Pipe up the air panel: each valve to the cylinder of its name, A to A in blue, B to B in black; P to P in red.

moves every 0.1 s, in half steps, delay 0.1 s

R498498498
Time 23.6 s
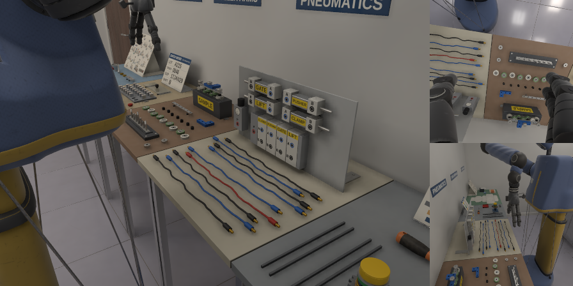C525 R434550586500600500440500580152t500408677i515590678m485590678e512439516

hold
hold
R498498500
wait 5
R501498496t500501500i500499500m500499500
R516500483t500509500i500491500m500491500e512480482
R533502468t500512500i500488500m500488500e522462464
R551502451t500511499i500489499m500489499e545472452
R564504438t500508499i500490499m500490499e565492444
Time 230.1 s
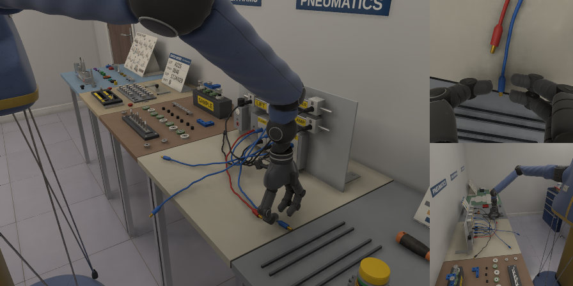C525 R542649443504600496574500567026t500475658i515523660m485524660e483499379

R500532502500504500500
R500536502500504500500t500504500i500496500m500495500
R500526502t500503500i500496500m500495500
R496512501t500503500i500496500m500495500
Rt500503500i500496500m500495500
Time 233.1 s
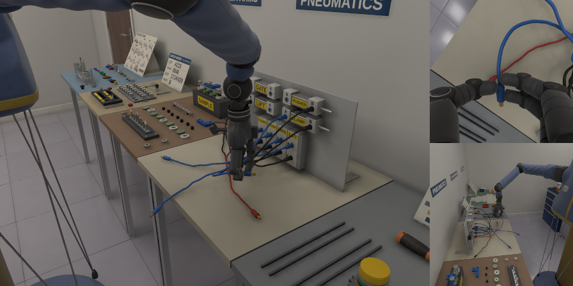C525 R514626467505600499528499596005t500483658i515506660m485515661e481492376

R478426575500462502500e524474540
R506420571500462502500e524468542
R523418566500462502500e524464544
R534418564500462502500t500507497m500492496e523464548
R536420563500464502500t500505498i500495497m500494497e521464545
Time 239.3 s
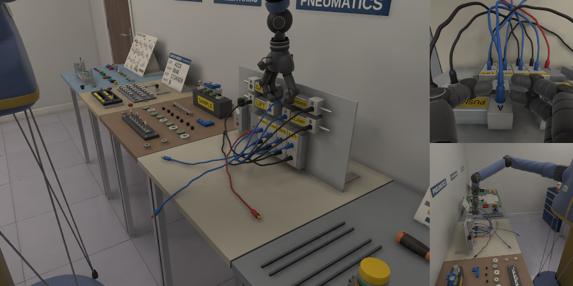C525 R552593526506600503452500588027t500474659i515524660m485524660e501470431

R438460485500470500500t500501500e489476465
R426474485500464500500
R421486486500462500500
R418498489498462502500
R417506495498462502500
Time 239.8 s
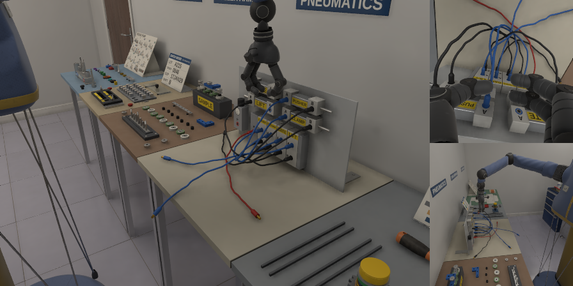C525 R537585523506600506431500572026t500475659i515523660m485524660e498465421

R418516503500460502500e498504489
R419524508500460502500e500506498
R422528511500462502500e503510505
R425534515500462502500e506514511
R429538518500462502500
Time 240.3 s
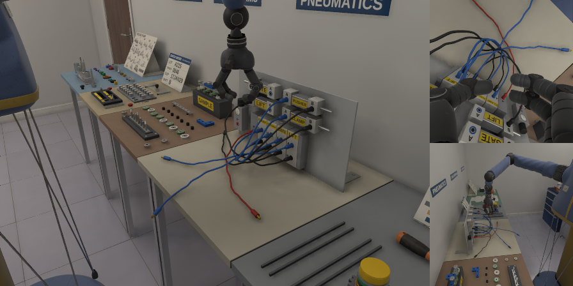C525 R516590523503600506410500543026t500475659i515523660m485524660e498466419

R430540522500462500500
R432538521500462500500
R430542520500460502500
R430542522500460500500e511516537
R432540521500462500500
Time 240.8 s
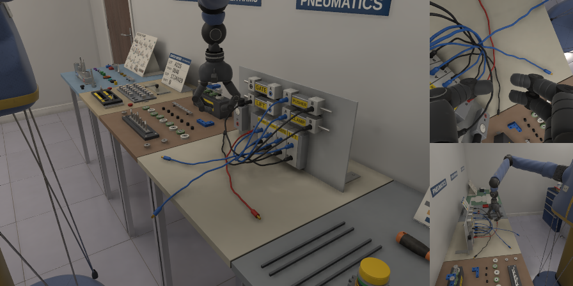C525 R498602529501600506400500507026t500475659i515523660m485524660e500470427

R430538522502462500500
R432540521500462500500
R432540523500462500500
R434540523500462500500e508522549
R432544521500462500500e508524553
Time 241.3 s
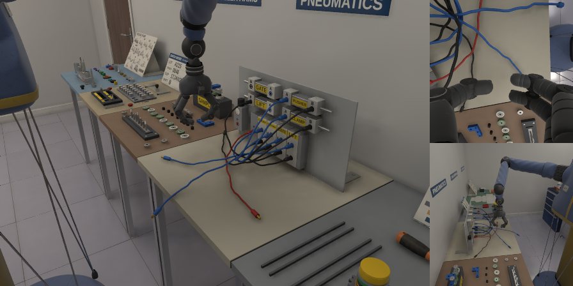C525 R480613535499600506404500472026t500475659i515523660m485524660e503475439

R437546520500462500500e507550536
R439552518500462502500e507572526
R443554517502462500500e505564536
R447558518502462500500e502544547
R450566516500462500500e502546549
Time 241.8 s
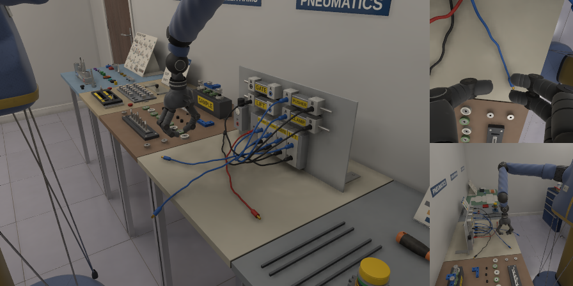C525 R464627540497600504421500439026t500475659i515523660m485524660e505487453

R458566514500464500500e500548541
R465560513502466498500
R470558508500474500500
R478544506500484500500
R489522504
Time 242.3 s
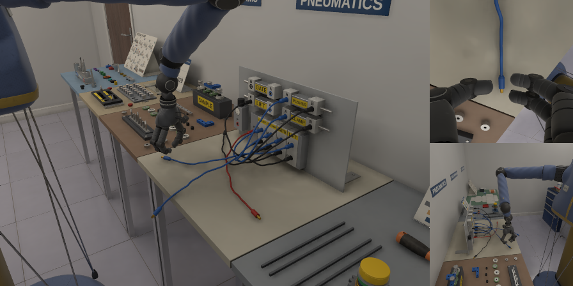C525 R453645544495600503444500417026t500475659i515523660m485524660e505499466

R494506501502498498500
hold
R498496500500500500500
hold
hold
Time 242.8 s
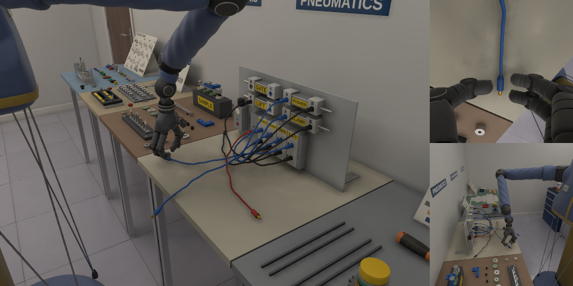C525 R452649544496600503447500415026t500475659i515523660m485524660e504501467

R498520502500496500500t500504500i500496500m500496500
R498540502500494500500t500505500i500495500
R498540500500496500500i500495500m500496501e495546495
R498528500t500503500i500495500m500496500e496550481
R498514500t500503500i500495500m500495500e498534481
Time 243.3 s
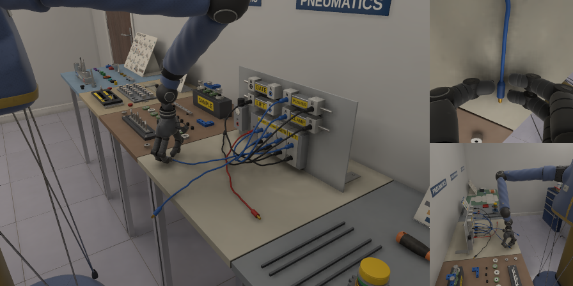C525 R452655544495600503449500414018t500479659i515519660m485520660e504507468

Rt500503500i500495500m500495500e498516489
R498500502t500503500i500496501m500495500
Rt500499500i500496501m500500501
Ri500496501m500501500
Ri500496501
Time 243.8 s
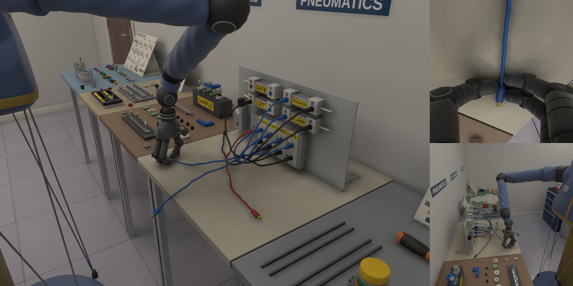C525 R452657544495600503449500414009t500482659i515513660m485515661e503511466

Ri500496500
Ri500496500
Ri500496500
Ri500496501
Ri500496501
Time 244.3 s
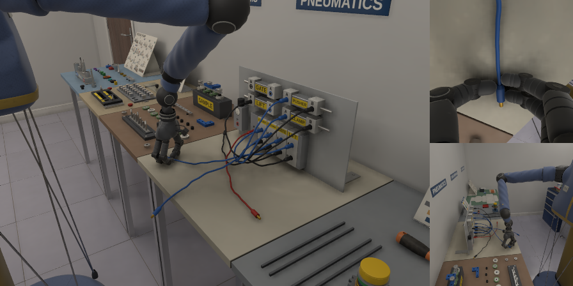C525 R452657544495600503449500414009t500481658i515508659m485517660e503511466

Ri500496500
Rt500504499i500499500m500497499
R498498502t500507497i500497498m500495497
R498484502t500510496i500495497m500492497
R498466500500502500500m500492496
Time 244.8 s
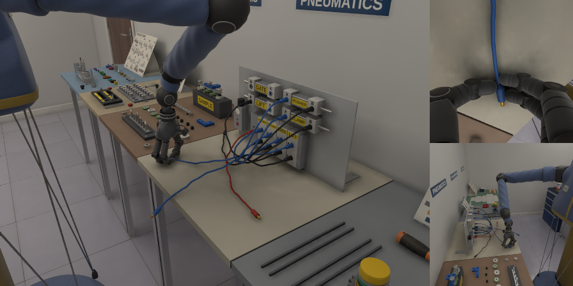C525 R452657544495600503449500414007t500482658i515506660m485516660e503511466

R501448496500516500500t500506498i500496498m500494498
R502438490500530500500t500504498i500497498m500496498
R507434485498538500500m500495498e505464464
R512436480498540500500t500506498i500496498e504462462
R515442475498538500500t500507497i500495497m500493497e504466450
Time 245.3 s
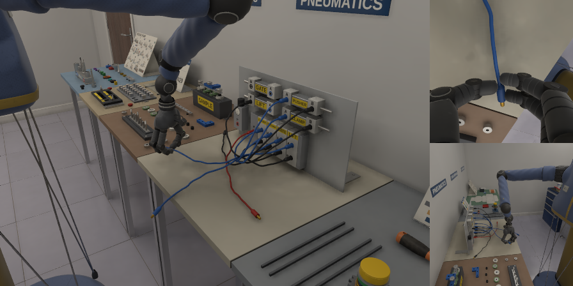C525 R453644542496600504434500425006t500483658i515506660m485516661e505504460

R519446469500538500500i500494497e502466439
R522448464500538500500t500508496i500493496m500492496e499468436
R524452462498538500500t500509495i500492496m500491496
R525454460498538500500
R525454460498538500500
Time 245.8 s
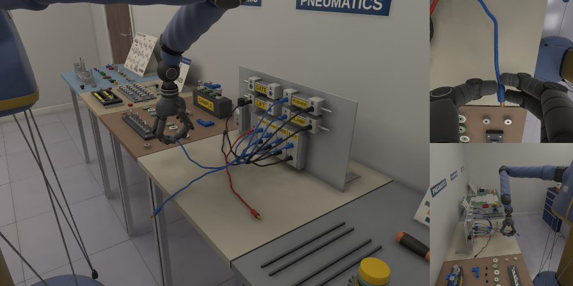C525 R459630533498600505411500454005t500483658i515506660m485516661e505495445

R525460456498538500500
R527460457500536500500
R529460457500538500500
R531460459498538500500e486478438
R534458464498538500500e485476442
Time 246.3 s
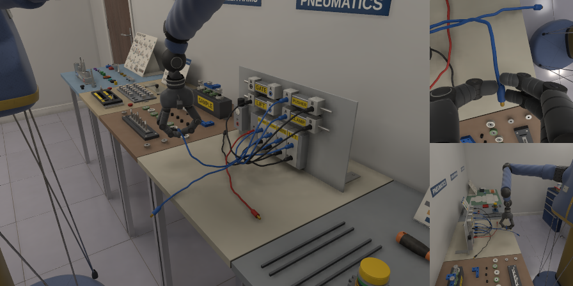C525 R467619522499600506401500488005t500483658i515506660m485516661e502489425

R539458471498538500500e485480444
R543460480498538500500e487480452
R548458487498538500500e489478465
R551458498498538500500e493468484
R552464507498538500500t500506497i500495497m500493497e497472495
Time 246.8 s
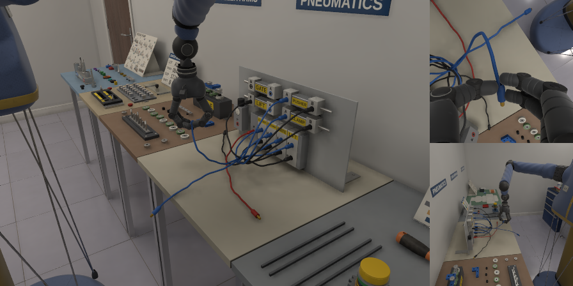C525 R479608514501600505403500524005t500484658i515506660m485516661e498482413

R552464515500538500500t500507497i500494497e498478502
R551468519500538500500t500508496i500493496m500492496
R553468521498538500500t500509496m500491496
R552468523498538498500t500509495
R554470525500538498500
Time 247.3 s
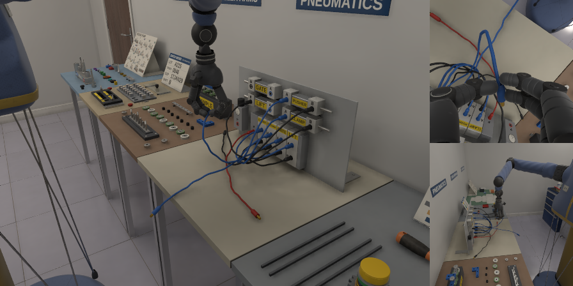C525 R494599517502600504418499557005t500483659i515506661m485516661e498476414

R552472525500538500500
R554478527500538500500e505490524
R557486530500538498500t500508496
R561496533498534498500t500509495
R564508536498526498500
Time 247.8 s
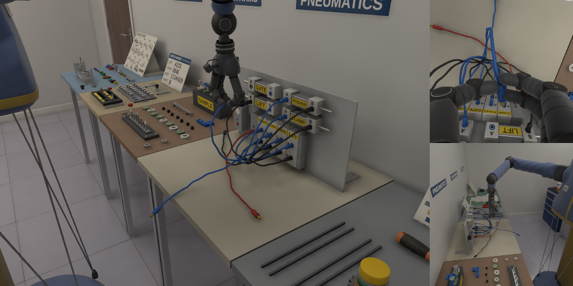C525 R510594525503600503444499583005t500484658i515506661m485516661e500474421

R569526543500516498500t500508496m500492496e512514549
R568542545m500491496e513524556
R561546543t500509495i500492495e511524553
R548542534
R535534528
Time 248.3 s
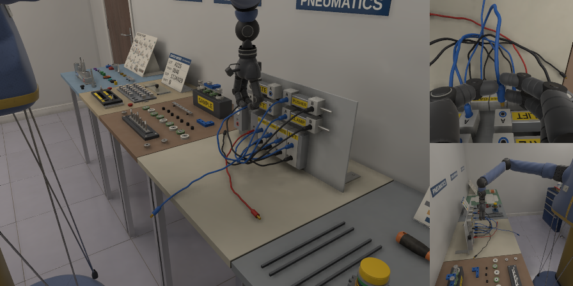C525 R529602535503600502456500590005t500484658i515506661m485516661e503478436

R523522517
R510512510
Rt500508496i500493496m500492496
Rt500505497i500495497m500494497
Rt500504498i500496498m500495498
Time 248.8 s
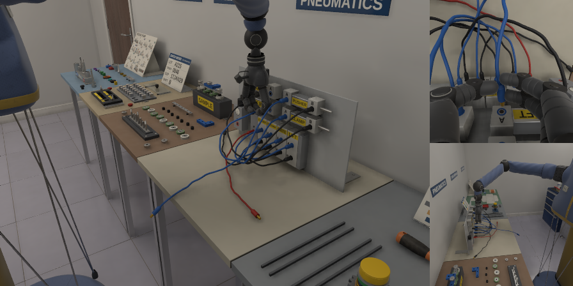C525 R535608540504600502455500589005t500484658i515506661m485516661e504481442

R500496500
R505498505502504500500
R510498510502508498500
R512498511502510498500
R510498510500508498500
